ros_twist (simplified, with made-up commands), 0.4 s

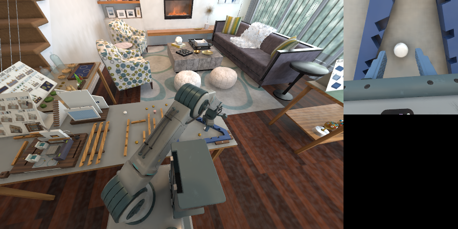R -403 -391 37, 0 0 -100, 25 97 0, 52. Base. Head -97 49. Camera -86 72 741, -8 -66 -75, -99 12 0

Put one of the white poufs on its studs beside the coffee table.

twist: {linear: {x: -0.001, y: -0.001, z: -0.046}, angular: {x: 0.00, y: 0.00, z: 0.00}}
gripper: {position: 0.052}
cmd_vel: {linear: {x: 0.000, y: 0.000}, angular: {z: 0.000}}
head: {pan: 0.00, tilt: 0.00}
